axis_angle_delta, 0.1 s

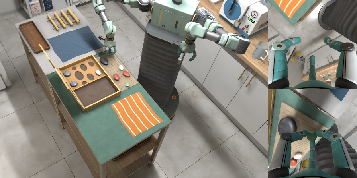R 223 -397 48, 0 0 -100, -86 50 0, 26, tips 0 -22 146, 17 10 145, -18 11 146. L 358 192 422, 0 0 -100, -64 -77 0, 73, tips 0 45 146, 39 -22 146, -39 -22 146. Base. Camera 1543 292 1604, -56 -19 -81, -42 90 9

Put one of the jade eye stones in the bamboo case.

right position: 4.2 -0.3 3.2; rotation: 0.06 -0.11 0.99 4.7; gripper: 1.1; thumb: 0.0 0.6 -0.3; index: -0.5 -0.3 -0.2; middle: 0.7 -0.6 -0.4
left position: -0.1 0.0 0.0; gripper: 7.4; thumb: 0.0 0.0 0.0; index: 0.0 0.0 0.0; middle: 0.0 0.0 0.0
base: 0.0 0.0 0.0
